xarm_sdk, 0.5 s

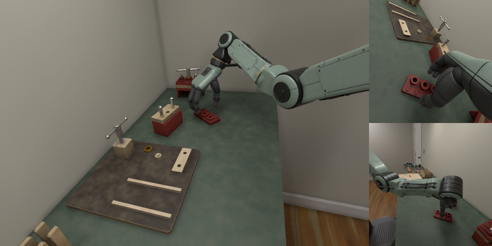R 595 -409 881, 0 0 -100, 73 68 0, 68, tips 19 12 149, 31 100 150, 9 99 150, -13 49 78. Base. Camera 398 342 1302, 31 -78 -54, -94 -32 -9
arm.set_servo_cartesian([594.8, -408.7, 880.7, 179.9, 0.1, 132.8])
arm.set_gripper_position(502)
arm.move_thumb(19.5, 12.4, 149.0)
arm.move_index(31.0, 99.7, 150.0)
arm.move_middle(8.7, 99.4, 149.8)
arm.move_ring(-13.3, 49.1, 78.1)
base.move(0.0, 0.0, 0.0)

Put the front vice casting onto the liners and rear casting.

arm.set_servo_cartesian([594.8, -408.7, 880.7, 180.0, 0.1, 89.5])
arm.set_gripper_position(500)
arm.move_thumb(19.3, 12.7, 149.0)
arm.move_index(31.0, 99.9, 150.0)
arm.move_middle(8.6, 99.8, 149.8)
arm.move_ring(-13.2, 48.2, 79.4)
base.move(-0.1, 0.0, 0.0)
